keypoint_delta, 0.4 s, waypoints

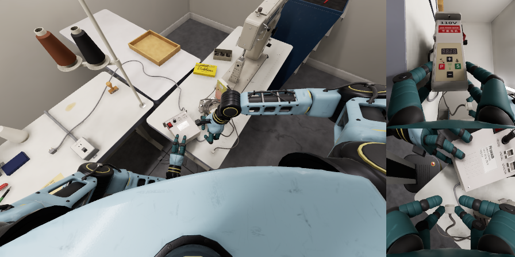R 63 575 245, -26 96 -6, -24 -1 97, 24, tips 19 -20 109, 19 20 109, -19 14 133, -19 -18 134. L -61 648 244, 18 -5 98, 2 -100 -6, 49, tips 19 30 131, 19 -35 131, -19 -35 131, -19 30 131. Base. Head -12 65. Camera 716, 0 90 43, 100 0 0

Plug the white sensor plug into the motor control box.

R461489535479499528511499521t500500500i500500500m500493498r500508498 L500500499499512500499482501t500480494i500537488m499536489r500467486 B500500500
